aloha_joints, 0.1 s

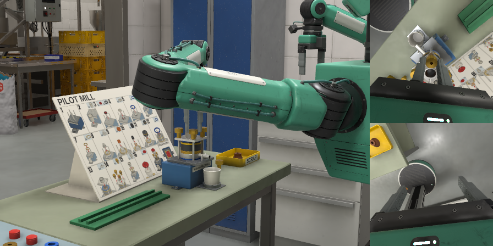R joints 123 60 -86 118 122 -110 65, 417 -284 304, -1 -1 -100, 0 -100 1, 110. L joints 113 63 -96 124 107 -96 -162, 452 282 170, 0 0 -100, 68 73 0, 24. Torso joints 578. Camera -549 1366 440, 68 -71 -17, -72 -69 0
[1.971, 1.095, -1.676, 2.162, 1.860, -1.672, -2.821, 0.21, 2.151, 1.047, -1.501, 2.064, 2.124, -1.923, 1.126, 1.00, 0.578]

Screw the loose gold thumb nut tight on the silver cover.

[1.972, 1.094, -1.675, 2.162, 1.862, -1.673, -2.806, 0.00, 2.151, 1.047, -1.501, 2.064, 2.125, -1.923, 1.127, 1.00, 0.578]
